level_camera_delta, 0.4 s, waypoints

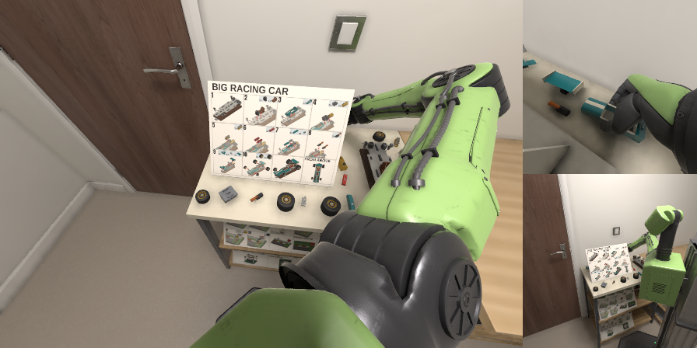R 220 524 627, -42 91 -3, -7 0 100, 18, tips 15 24 124, 15 71 125, 6 44 67, -10 40 59. Base. Head -38 52. Camera 544, 0 79 61, 100 0 0

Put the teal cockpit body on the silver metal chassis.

R500472501500500500486t502520495i502481495m500501496r500501498 B500500499 E502500
